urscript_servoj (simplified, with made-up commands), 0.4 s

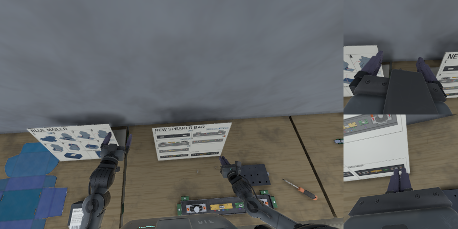R joints -43 54 -35 111 34 -18 -139, 227 -330 101, 70 4 -71, 4 -100 -1, 8. L joints -45 12 0 138 0 -30 0, 370 252 312, 89 -6 -46, -15 -98 -15, 94. Torso joints 637. Base. Head -4 68. Camera 217 -4 945, 37 -3 -93, -7 -100 0
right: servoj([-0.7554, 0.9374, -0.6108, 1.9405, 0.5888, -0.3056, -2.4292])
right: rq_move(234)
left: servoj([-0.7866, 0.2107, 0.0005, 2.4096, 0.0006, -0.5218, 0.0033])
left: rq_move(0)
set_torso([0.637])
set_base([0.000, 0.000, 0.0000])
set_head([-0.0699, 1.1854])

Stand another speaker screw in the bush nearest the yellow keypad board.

right: servoj([-0.7255, 0.6380, -0.7484, 1.6110, 0.8680, 0.3533, -2.5778])
right: rq_move(255)
